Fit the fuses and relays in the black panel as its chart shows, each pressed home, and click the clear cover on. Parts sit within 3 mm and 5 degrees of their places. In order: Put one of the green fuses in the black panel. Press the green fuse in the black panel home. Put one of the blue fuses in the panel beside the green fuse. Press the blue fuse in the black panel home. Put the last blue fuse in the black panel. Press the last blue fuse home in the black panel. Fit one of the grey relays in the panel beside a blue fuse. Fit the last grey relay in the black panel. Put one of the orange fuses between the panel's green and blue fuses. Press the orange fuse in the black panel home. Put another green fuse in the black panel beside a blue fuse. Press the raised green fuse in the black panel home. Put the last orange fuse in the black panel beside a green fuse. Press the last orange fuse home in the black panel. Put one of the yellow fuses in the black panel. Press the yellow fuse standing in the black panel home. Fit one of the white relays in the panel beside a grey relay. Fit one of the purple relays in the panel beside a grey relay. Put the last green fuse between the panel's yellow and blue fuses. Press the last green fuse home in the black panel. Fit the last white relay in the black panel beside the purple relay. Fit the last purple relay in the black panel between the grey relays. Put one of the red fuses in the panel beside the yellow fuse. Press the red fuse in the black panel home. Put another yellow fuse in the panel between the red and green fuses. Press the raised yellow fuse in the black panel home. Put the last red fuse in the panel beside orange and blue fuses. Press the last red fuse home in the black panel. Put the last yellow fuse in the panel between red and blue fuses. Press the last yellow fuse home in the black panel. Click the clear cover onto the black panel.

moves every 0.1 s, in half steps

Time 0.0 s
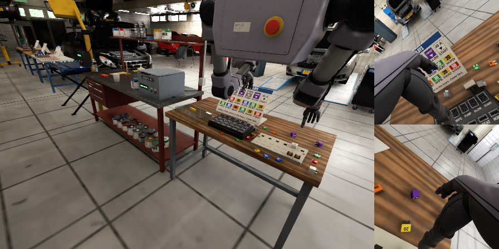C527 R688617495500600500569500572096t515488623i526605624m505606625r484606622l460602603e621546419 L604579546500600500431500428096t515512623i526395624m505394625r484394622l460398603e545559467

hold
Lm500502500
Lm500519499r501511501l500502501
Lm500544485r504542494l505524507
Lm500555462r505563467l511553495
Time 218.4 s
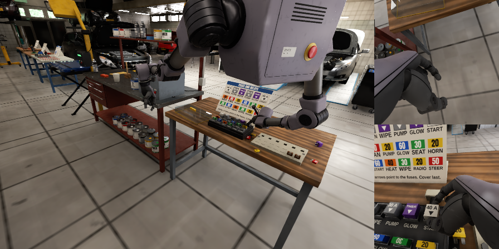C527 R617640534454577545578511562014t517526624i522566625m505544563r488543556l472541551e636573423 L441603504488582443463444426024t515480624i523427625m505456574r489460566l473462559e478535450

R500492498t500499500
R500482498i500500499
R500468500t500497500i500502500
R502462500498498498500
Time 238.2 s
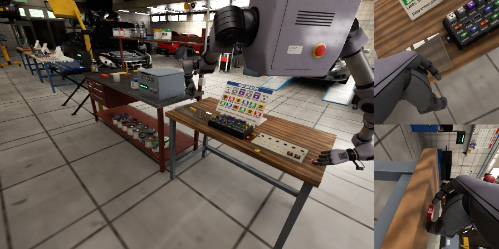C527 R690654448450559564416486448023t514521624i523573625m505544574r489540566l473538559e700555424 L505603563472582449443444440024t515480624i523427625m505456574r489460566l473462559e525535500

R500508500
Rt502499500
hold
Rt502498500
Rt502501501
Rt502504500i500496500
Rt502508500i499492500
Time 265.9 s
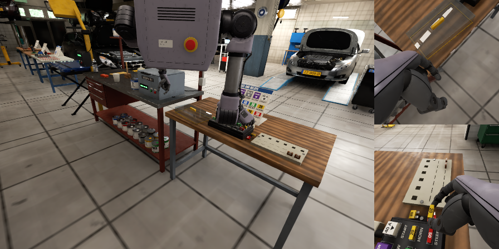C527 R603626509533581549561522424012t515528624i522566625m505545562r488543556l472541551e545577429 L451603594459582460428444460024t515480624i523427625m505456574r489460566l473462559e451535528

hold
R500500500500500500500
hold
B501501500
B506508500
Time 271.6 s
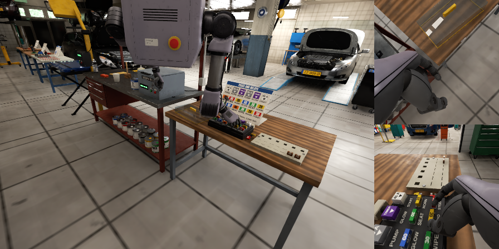C527 R588635523544581538559506420018t514524623i523570626m505545564r488542557l472540552e528578451 L436603608459582460428444460024t515480624i523427625m505456574r489460566l473462559e437535542

Rt501497501r500499505l501498506
Rm500500506r500499505l500498505
Rm500500505r500499505l500499503
R500500500498502502500t501503500i500497500m500499506r500499505l500500502
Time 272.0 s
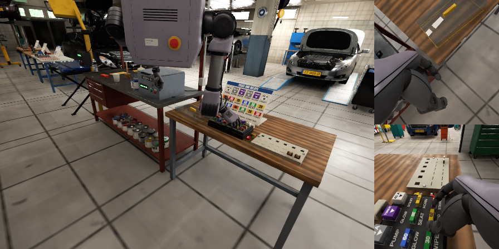C527 R588635523544581538559506420020t514522624i523571625m505544572r489541564l473538558e528578451 L436603608459582460428444460024t515480624i523427625m505456574r489460566l473462559e437535542

R500498502497504507500t500507500i499493500r500499503
R503498504494504509500t500510500i499491500l500500501
R505498503492504512500t500511500i499489500
R505498503492506512500t501503499i500496499m500500499r500500499
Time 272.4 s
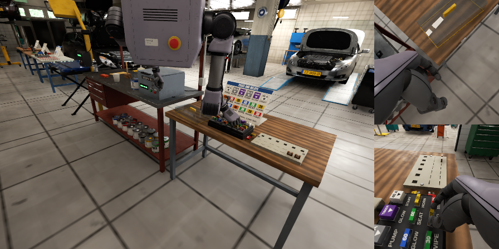C527 R589635524538586533556507417003t515533624i522560626m505543575r489540566l473538559e530578454 L436603608459582460428444460024t515480624i523427625m505456574r489460566l473462559e437535542

R505498503490506514500t501512496i499487495m500500497r500500497l500500498
R503498504490506514500t500500501i500498500m500501500r500500499l500499500
R503496506490506512500t500500501m500500501r500500501l500500501
R503498504490506512500t500495501i501505502l500500501
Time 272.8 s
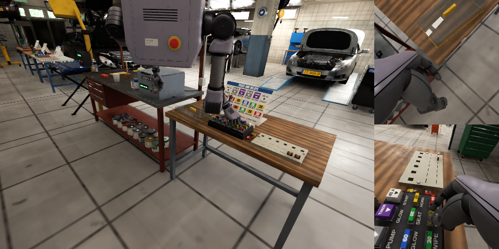C527 R589634524531592525551506414000t515535624i521556625m505544574r489540565l473537560e533577459 L436603608459582460428444460024t515480624i523427625m505456574r489460566l473462559e437535542

R503498504492506512500t501511496i499490496m500500498r500500499l500501499
R502502502496504509500t500500501i500500501m500501500r500500501l500501500
R500510500t500502500i500498500m500500499r500500501
R500516498t500502500i500498499m500500497r500500497l500500497
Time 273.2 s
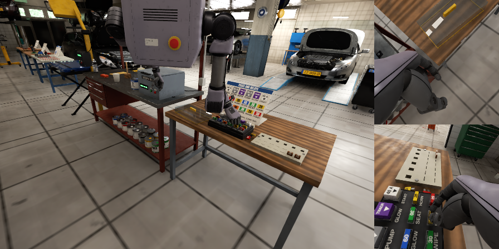C527 R589635525527594522549506413000t516538624i521554625m505544573r489540566l473538559e535577462 L436603608459582460428444460024t515480624i523427625m505456574r489460566l473462559e437535542

R500514500t499498501i500502501m500499501r500501500l500499500
R500518498m500500502r500500501
R499520496i500505502
R499520496t499497501i500507502
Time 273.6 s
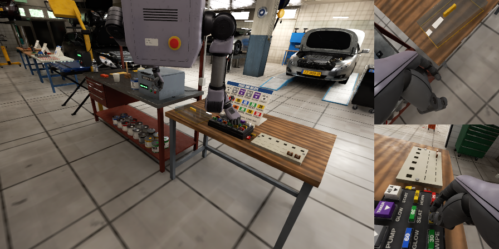C527 R589637525527594522549507413000t516539624i521552624m505544574r489540566l473537559e535577462 L436603608459582460428444460024t515480624i523427625m505456574r489460566l473462559e437535542

Rt499496501i501508502
Rt499495501i501508502
Rt499494502i501508502
Rt498493502
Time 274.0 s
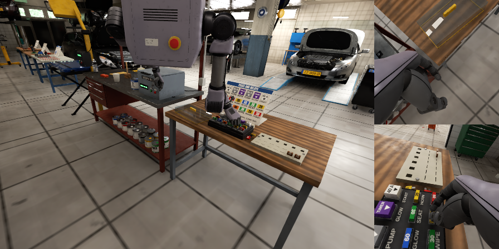C527 R590637525527594523549507413000t516540624i521556625m505544574r489540566l473537559e535577462 L436603608459582460428444460024t515480624i523427625m505456574r489460566l473462559e437535542

Rt498492502i501507502
R497512496t498489502i501509502
R497506496t498484502i501513501
R497496496t498479501i502517500
R497480496t499484500i502520500
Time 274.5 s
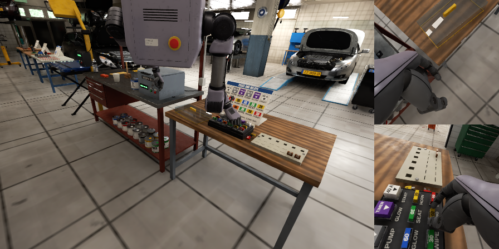C527 R589636525527594522549507413015t514526625i522567626m505544574r489540566l473537559e535577462 L436603608459582460428444460024t515480624i523427625m505456574r489460566l473462559e437535542

R502470491497494496500t501493499i501511499
R507486462494472491500t501499499i500501500
R508506427489450486500i500496500
R510516404484434483500t500501500
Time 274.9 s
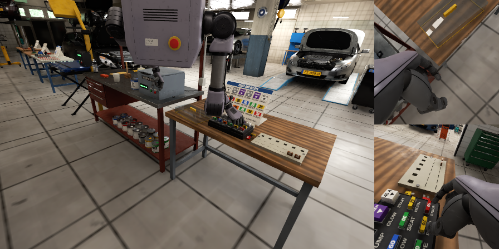C527 R590633516528593523566499425025t515519624i523575625m505544574r489540566l473537559e533578449 L436603608459582460428444460024t515480624i523427625m505456574r489460566l473462559e437535542

R515516406482426483500
R515514410479424486500
R514512412477424488500
R512512416476424490500
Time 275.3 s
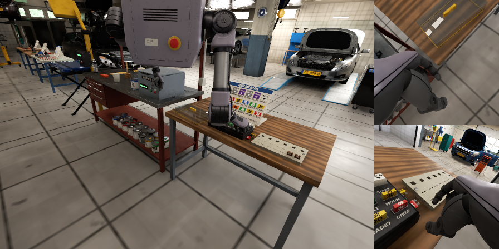C527 R593637496524594523595482473024t515520624i523573625m505544574r489540566l473537559e535571418 L436603608459582459428444460024t515480624i523427625m505456574r489460566l473462559e437535542

R513512420474424493500
R514512422473424497500
R511512429476428501500
R510508443480444502500
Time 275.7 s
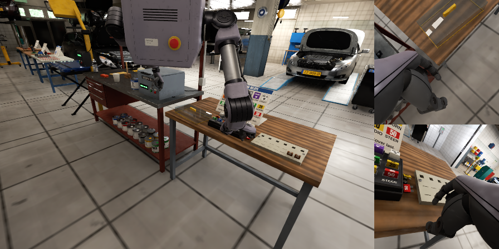C527 R595639479516598515593480531024t515520624i523573625m505544574r489540566l473537559e548556396 L436603608459582459428444460024t515480624i523427625m505456574r489460566l473462559e437535542

R505506462486462501500
R501504484494482501500
hold
hold
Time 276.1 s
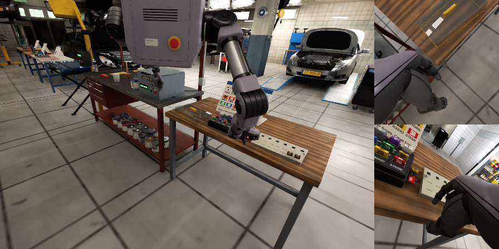C527 R596640474514598511586483548024t515520624i523573625m505544574r489540566l473537559e554551392 L436603608459582460428444460024t515480624i523427625m505456574r489460566l473462559e437535542

hold
hold
R502500500
hold
R502500500
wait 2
B500499502
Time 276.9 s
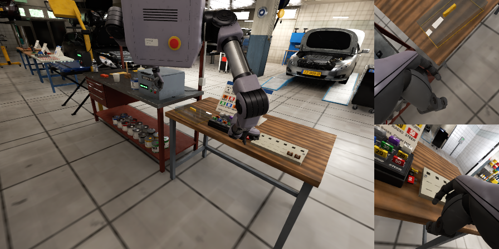C527 R596640474514598511586483547024t515520624i523573625m505544574r489540566l473537559e555551392 L436603608459582460428444460024t515480624i523427625m505456574r489460566l473462559e437535542

B500492511
B501481527
B502470545
B503463557
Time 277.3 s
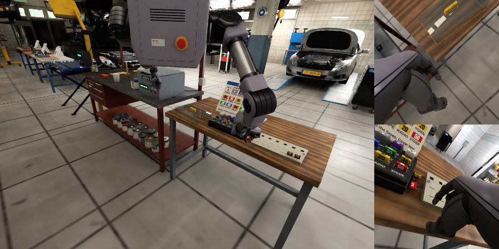C527 R601640483513598512582483554024t515520624i523573625m505544574r489540566l473537559e566551398 L431603603462582457431444454024t515480624i523427625m505456574r489460566l473462559e437535538

B503460562
B503460561
B503464554
B502473541
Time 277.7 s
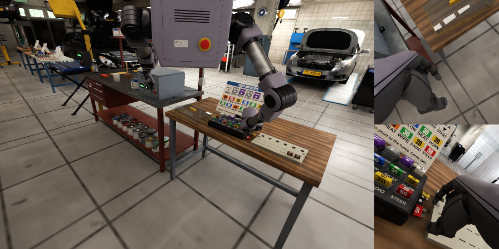C527 R611640504511598514571483568024t515520624i523573625m505544574r489540566l473537559e591551414 L422603592471582451441444442024t515480624i523427625m505456574r489460566l473462559e439535528

B501485524
hold
hold
hold
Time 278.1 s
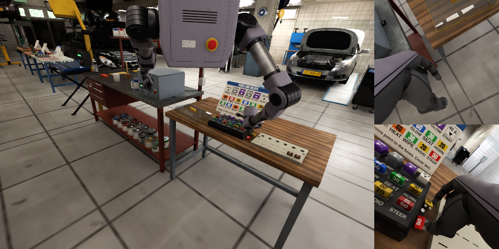C527 R612640509510598515568483571024t515520624i523573625m505544574r489540566l473537559e597551418 L419603589473582449443444440024t515480624i523427625m505456574r489460566l473462559e439535526

hold
hold
hold
R502520498t500502500i500498500
R502542498t501505499i500495499m500500499r500500499
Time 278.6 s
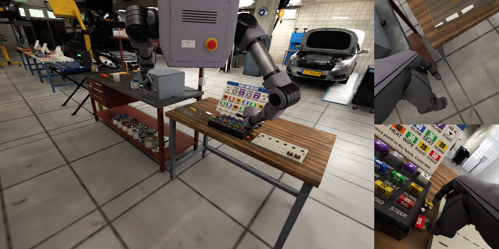C527 R612642509510598514568483571023t515520624i523573625m505544574r489540566l473537559e596551419 L419603589473582449443444440024t515480624i523427625m505456574r489460566l473462559e439535527

R500548500t500501500i500499500m500499500r500500499
R500542500t500503500i500497500
R500534500t500510498i499491498m500500498r500500498l500501498
R500526500t500499500i500501500m500501500r500500501l500500501
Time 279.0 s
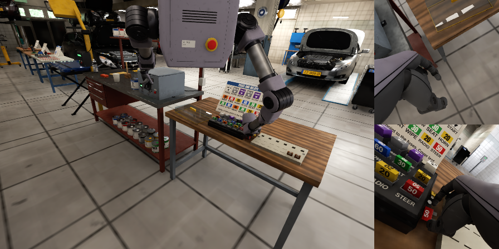C527 R612651509510598515568483571014t515525624i522567625m505543574r489540565l473538559e593556422 L419603589473582449443444440024t515480624i523427625m505456574r489460566l473462559e439535526

R500518500r500500501l500500501
R500512500m500500501
R500508500i500502501
hold
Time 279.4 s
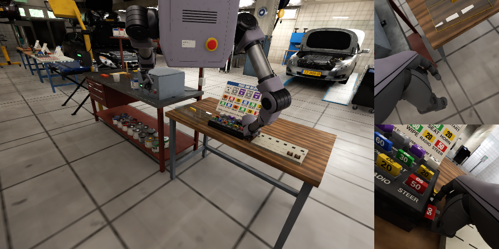C527 R612653509510598515568483571019t515523624i523571625m505544574r489540566l473538560e592557424 L419603589473582449443444440024t515480624i523427625m505456574r489460566l473462559e439535526

Rt500497501
hold
Rt500498501i500498500
Rt500502501i500494500
hold
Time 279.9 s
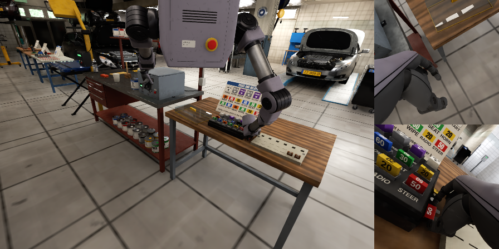C527 R612653509509599514568483571017t515524624i522569626m505544574r489540566l473538560e592557423 L419603589473582449443444440024t515480624i523427625m505456574r489460566l473462559e439535526

Rt500503501
Rt500503499i499495498
Rt501511497i499488496m500500497r500500498l500500498
R502504502t502515496i499485495r500500497
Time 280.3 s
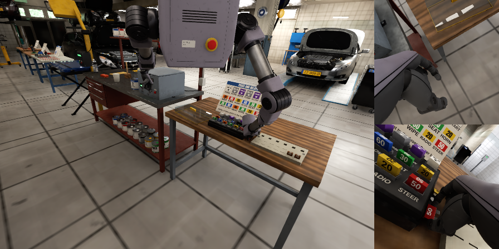C527 R612653508509599514568484571014t515525624i522565625m505544573r489540565l473538559e592557423 L419603589473582449443444440024t515480624i523427625m505456574r489460566l473462559e439535526

R502498502t502517496i499485495m500500497r500500497l500500497
R502490500t502518495i499483494m500500497r500500497
R500478500t503519495m500500497r500500497l500500498
R503468493498502500500t502513496i499486495m500500497r500500497l500500498
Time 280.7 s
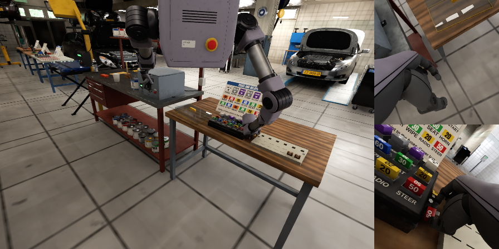C527 R612651509510598514569483571006t514530623i522560624m505544569r489540561l473538556e593556422 L419603589473582449443444440024t515480624i523427625m505456574r489460566l473462559e439535527

R523456463493510505500t502510497i499491497m500500497r500500497l500500498
R546454430486518511500t502507499i500495499m500500497r500501497l500500498
R555476416482520514500t502504499i500498500m500500497l500501498
R545504428484516513500t501502500i500499500m500501498l500501498
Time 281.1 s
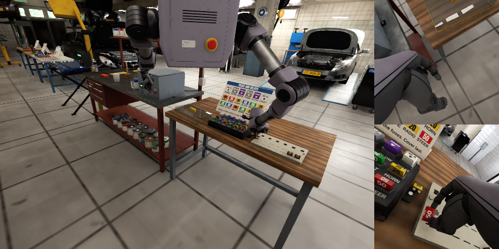C527 R620643496503600505577494564007t515530624i522560624m505544565r488541558l473538554e603544416 L419603589473582449443444440024t515480624i523427625m505456574r489460566l473462559e439535527

R524524457489510508500t501500500i500499500m500501500r500501500l500501499
R508532486t500499500i500501500m500500502r500501501l500501500
R500528500t500501500i500499500m500499503r500500503l500500502
R500516502t500501500m500499504r500499503l500500503
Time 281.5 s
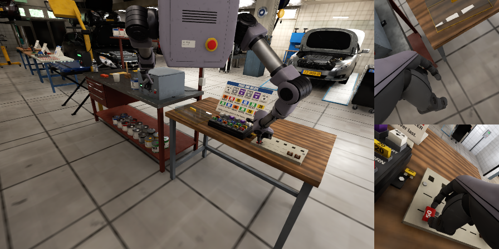C527 R623648490500600500579500561007t515530623i522562625m505544566r488542559l473539553e604544417 L419603589473582449443444440024t515480624i523427625m505456574r489460566l473462559e439535526

R500512498t501499501i500499500r500499503l500499503
Rt500499501m500500503r500499503
Rl500499502
Rm500500502r500500502
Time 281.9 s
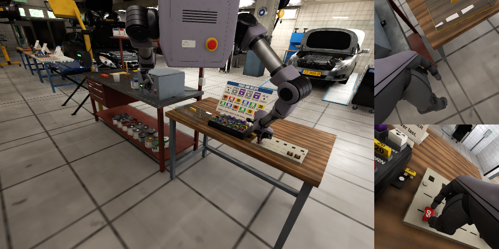C527 R623648490499600500579501561007t515530623i522561625m505543570r489540563l473538557e603544417 L419603589473582449443444440024t515480624i523427625m505456574r489460566l473462559e439535526

Rt500498501m500500502
R500510498t500496501i500503501r500500501l500500501
R500508498499500494500t500491501i501509501m500500502r500500502l500500502
R496508503486500480500t500489501i501512500m500500502r500500502
R489506506471498465500t500488501i501509500m500500502
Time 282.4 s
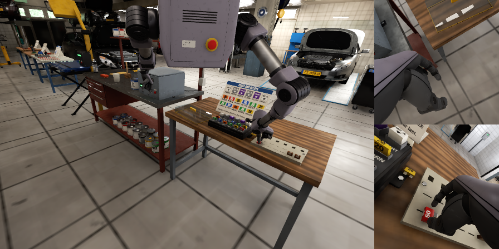C527 R623648490505600495579499561013t515528623i522569626m505543573r489540565l473538559e601546417 L420603589473582449443444440024t515480624i523427625m505456574r489460566l473462559e439535527

R481508508460498453500t499488501
R480510510452496442500t500488501
R480512512448496439500t501491501
R482508514448496441500t501499501
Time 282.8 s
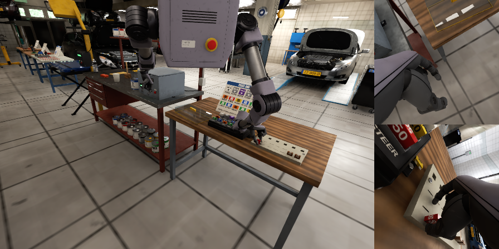C527 R621649491543583464575490565028t515515624i523574626m505543574r489540566l473538559e581563426 L419603589472582449443444440024t515480624i523427625m505456574r489460566l473462559e439535526

R486506511453498448500t500503500
R487506509461498457500t500504500
R491508506479498476500
R498510502492498491500
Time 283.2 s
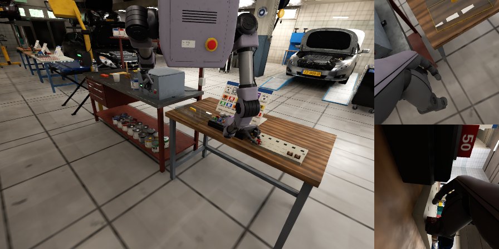C527 R619650493565554446570486570025t515518624i523574626m505543574r489540566l473538559e570572440 L419603589472582449443444440024t515480624i523427625m505456574r489460566l473462559e439535526

hold
R500504498
Rt501501500
Ri500501500
Rt501502500i500499500
R500506498t501505500i500495500
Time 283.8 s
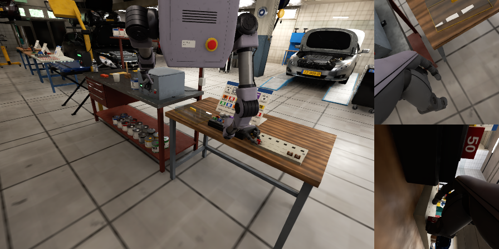C527 R620650493566553446570485570024t514519624i523573626m505543574r489540566l473538559e570573441 L419603589473582449443444440024t515480624i523427625m505456574r489460566l473462559e439535526

Rt500508500i499491500
R500506498t501511500i499489500
Rt501507499i499494499
Rt502517496i499484495m500500497r500500498l500500498
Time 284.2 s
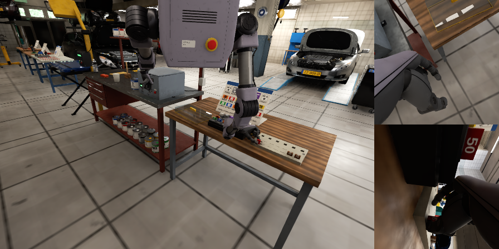C527 R620650493566552446569485570022t514520625i523571626m505543574r489540566l473538559e570573441 L419603589473582449443444440024t515480624i523427625m505456574r489460566l473462559e439535526

Rt503528491i498475490r500500497
Rt503529491i498475490m500500497l500500497
Ri499484493m500500497r500500497
Ri500494498m500500497r500500497l500500498
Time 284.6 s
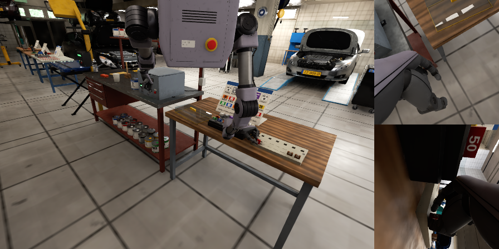C527 R619650492565553445570486570007t513526624i521552620m505544570r489541562l473538556e570573441 L419603589472582449443444440024t515480624i523427625m505456574r489460566l473462559e439535526

Rm500500497l500500498
R507496505m500500497r500501497l500500498
R507488505
R507474505t504522493i500495498m500500497r500501497l500501498
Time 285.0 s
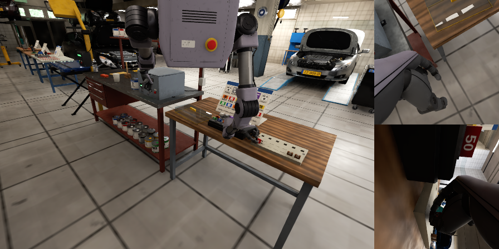C527 R619649492565553446570486570000t514535622i521553621m505544566r488542558l473538554e570572440 L419603589473582449443444440024t515480624i523427625m505456574r489460566l473462559e439535526

R504464509504502501500t502519494i499489496m500500497l500501498
R485452529522512506500t502508499i499492498m500500497r500501498l500501498
R471438561543520510500t502499501i500498500m500501498r500501498l500501498
R464440580555528512500i500500501r500501499
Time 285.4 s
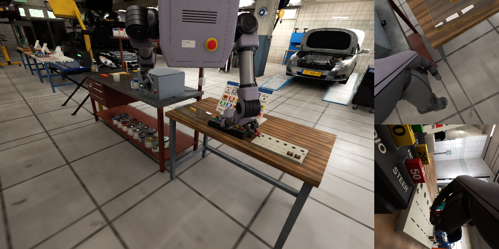C527 R615638502556568453578475558000t514534623i521554622m505544563r488543556l472539551e570571438 L419603589473582449443444440024t515480624i523427625m505456574r489460566l473462559e439535527

R460444589562534515500t503503500i500499500m500501499l500501499
R458452589562534515500t501503500i500499500m500501500l500501500
R458456589562534515500t500500501i500501501m500500502r500499502l500500501
R456460590562536517500m500499503r500499503l500499502
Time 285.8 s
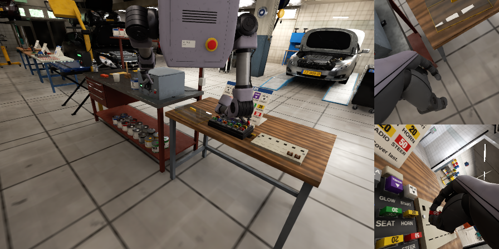C527 R605628523537590479592467520001t515534624i521556624m505545564r488542557l472540551e566575446 L419603589473582449443444440024t515480624i523427625m505456574r489460566l473462559e439535526

R456464590561538519500m500499504r500499503l500499503
R458468589559538519500i500502501m500499503r500499503
R456472592557538520500t500498500i500505501m500499508r500498507l500499507
R455476592557540520500t500497500i501506501r500498507l500498506
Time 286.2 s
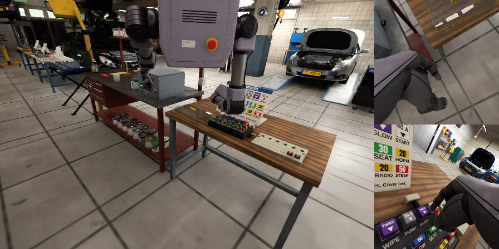C527 R595621544522597514596481479003t515533624i522559625m505543571r489540563l473538557e560577459 L419603589472582449443444440024t515480624i523427625m505456574r489460566l473462559e439535526

R463482574546534518500m500500506l500499504
R482492534r500500502l500500501
R497500507505502503500
hold
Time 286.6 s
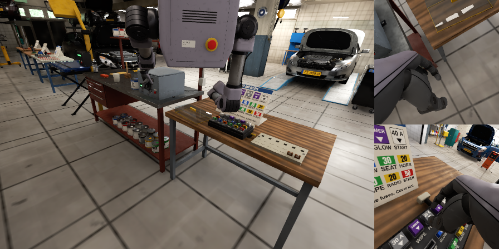C527 R591620552518595526594492466006t515531624i522563626m505543574r489540566l473538559e556578467 L419603589473582449443444440024t515480624i523427625m505456574r489460566l473462559e439535526

hold
R496502499491482508500
R493504495482464514500t500503500i500496500
R492504491475448519500t500504500i500495500
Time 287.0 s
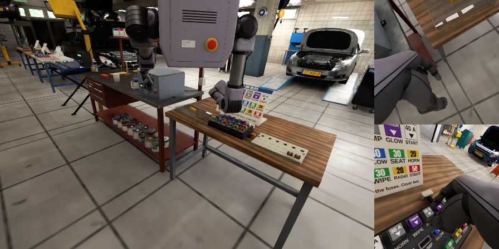C527 R589621551507598520599496484004t515532624i522561626m505543574r489540566l473538559e558578464 L419603589473582449443444440024t515480624i523427625m505456574r489460566l473462559e439535527

R488506492474440521500i500495500
R486506492475434519500t500503500i500496500
R484506493479430518500t500499500i500499499
R484508491483428516500t500507498i499492497m500500499r500500499l500500499
